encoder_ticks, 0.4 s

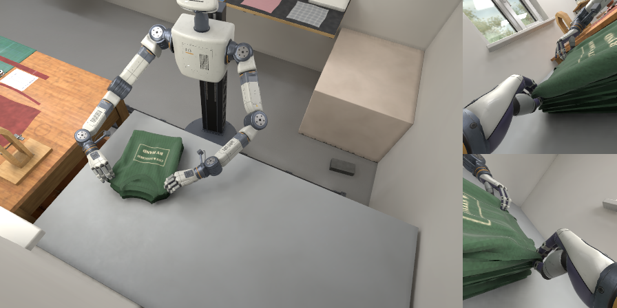R joints 60 25 -37 32 117 -58 -85, 769 -221 78, 34 47 -81, 48 66 58, 2, tips 15 33 123, 21 51 126, 5 50 127, -12 48 122, -28 85 110. L joints 53 27 -57 62 120 -27 -70, 727 68 61, 39 -49 -78, -48 62 -62, 5, tips 16 -58 120, 21 -78 125, 5 -78 126, -13 -70 121, -28 -73 110. Torso joints 659. Base. Camera 1251 461 1299, -53 -12 -84, -27 96 4
2731,2329,1625,2410,3374,1390,1081,2,15,33,123,21,51,126,5,50,127,-12,48,122,-28,85,110,2651,2358,1398,2758,3419,1738,1254,5,16,-58,120,21,-78,125,5,-78,126,-13,-70,121,-28,-73,110,659,0,0,2048

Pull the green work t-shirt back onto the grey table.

2732,2330,1622,2407,3370,1388,1085,0,20,70,104,18,25,112,5,36,118,-12,46,122,-28,85,110,2657,2361,1391,2758,3414,1737,1267,0,21,-84,102,20,-56,120,5,-62,122,-13,-72,122,-28,-73,110,659,0,0,2048
